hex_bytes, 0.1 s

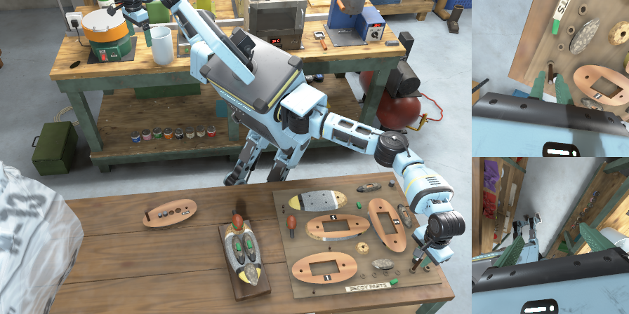R -390 777 1354, 0 100 0, -69 0 72, 110. L 580 1127 572, 1 100 0, -37 0 93, 22. Base. Camera 1221, -1 74 67, 100 1 0

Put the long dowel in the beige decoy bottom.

8008008008008008000008007FF8007E57F97FEFFF800800800
